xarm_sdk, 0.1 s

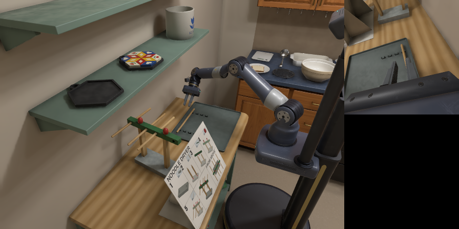R 656 -59 994, 1 76 -65, 100 -2 0, 22. Base. Camera 142 1182 1865, 37 -73 -58, -90 -44 -2
arm.set_servo_cartesian([656.2, -59.1, 994.2, -179.7, -49.1, 88.9])
arm.set_gripper_position(172)
base.move(0.0, 0.0, 0.0)

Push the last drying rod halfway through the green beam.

arm.set_servo_cartesian([659.4, -89.7, 962.3, -179.5, -48.6, 89.3])
base.move(0.0, 0.1, 0.0)
